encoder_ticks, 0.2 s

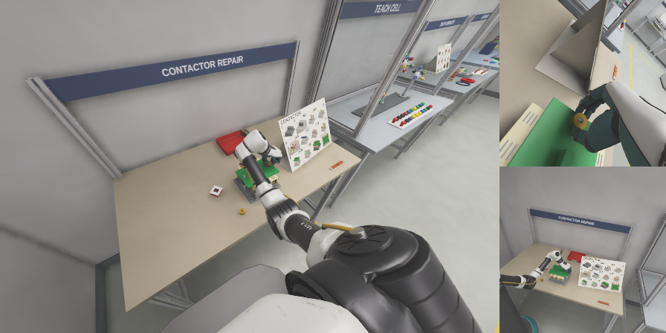R joints 32 13 70 -25 -95 77, 516 -441 114, 0 0 -100, 5 -100 0, 20, tips 15 30 123, 23 65 125, 6 64 124, -9 40 60, -20 39 55. Torso joints 455. Base. Head -32 46. Camera 61 -46 709, 59 -36 -72, -52 -85 0
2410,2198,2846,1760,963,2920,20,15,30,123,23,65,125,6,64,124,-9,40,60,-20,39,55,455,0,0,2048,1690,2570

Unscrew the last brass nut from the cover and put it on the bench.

2310,2258,3001,1906,1077,2652,5,17,51,116,22,55,122,6,55,121,-10,40,58,-20,40,53,455,0,0,2048,1690,2570
